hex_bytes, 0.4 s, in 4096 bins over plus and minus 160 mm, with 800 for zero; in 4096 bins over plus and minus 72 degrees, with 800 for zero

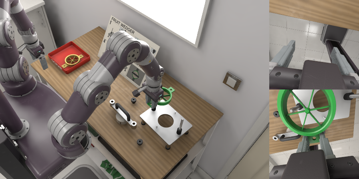R 85 985 709, 0 100 0, 65 0 -76, 29. L -507 973 973, -1 100 1, 70 1 -71, 94. Base. Camera 2129, 0 78 63, 100 0 0

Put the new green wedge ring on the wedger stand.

7FC8027FE800800800FCD7FC8027FF8008008000007F55F6800
